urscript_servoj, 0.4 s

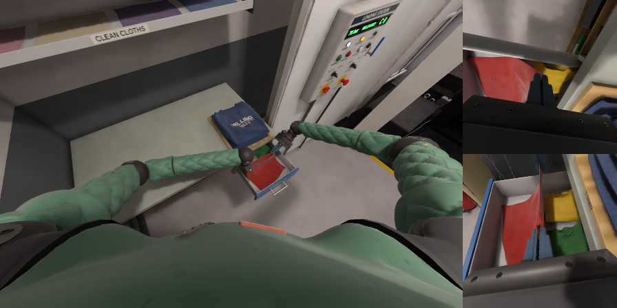R joints 53 46 -91 74 127 -71 58, 671 -273 813, -45 65 -61, 79 61 7, 2. L joints 38 22 -83 102 30 -82 21, 565 -83 803, 19 -5 -98, 84 52 13, 2. Torso joints 920. Base. Head 0 58. Camera 133 -4 1664, 52 0 -85, 0 -100 0
servoj([0.9275, 0.8030, -1.5837, 1.2868, 2.2181, -1.2371, 1.0066]) # right
rq_move(250) # right
servoj([0.6674, 0.3859, -1.4442, 1.7824, 0.5264, -1.4230, 0.3610]) # left
rq_move(250) # left
set_torso([0.920])
set_base([0.000, 0.000, 0.0000])
set_head([-0.0017, 1.0127])

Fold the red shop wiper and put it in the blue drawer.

servoj([0.9540, 0.7895, -1.6072, 1.3119, 2.1399, -1.2201, 1.0063]) # right
rq_move(248) # right
servoj([0.6743, 0.3984, -1.4582, 1.7859, 0.4729, -1.4309, 0.3679]) # left
rq_move(248) # left
set_base([0.000, 0.000, -0.0002])
set_head([-0.0027, 1.0104])
